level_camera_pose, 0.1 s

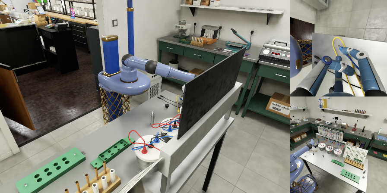R 315 746 1275, -21 81 55, 29 59 -75, 26, tips 0 28 102, 15 9 147, -15 8 147. Base. Camera 794, 1 51 86, 100 -2 0
R579687569479581555529559425026t500500500i500500500m500500500 B500500500

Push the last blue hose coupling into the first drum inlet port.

R576689575483580557523560423026m500501500
